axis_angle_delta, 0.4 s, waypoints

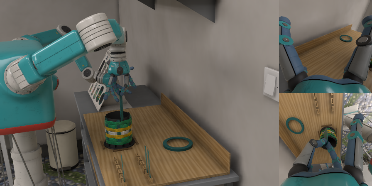R 371 -227 1088, 1 0 -100, -52 86 -1, 0, tips 0 -4 123, 84 0 118, 0 6 123, -83 0 119. L 511 141 1012, 70 -70 -14, -43 -57 70, 126, tips 0 94 109, 92 0 111, 0 -94 110, -95 0 109. Base. Camera -2 -1533 1492, 31 91 -29, 94 -34 -4

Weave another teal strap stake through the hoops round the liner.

right position: 2.1 5.8 0.1; rotation: 0.03 0.01 -1.00 14.6; thumb: 0.0 0.5 -0.3; index: 0.3 0.0 -0.2; middle: 0.0 -0.8 -0.4; ring: -0.3 0.0 -0.2
left position: 0.0 0.0 0.0; thumb: 0.0 -0.1 0.0; index: 0.2 0.0 -0.1; middle: 0.0 0.0 0.0; ring: 0.1 0.0 0.0
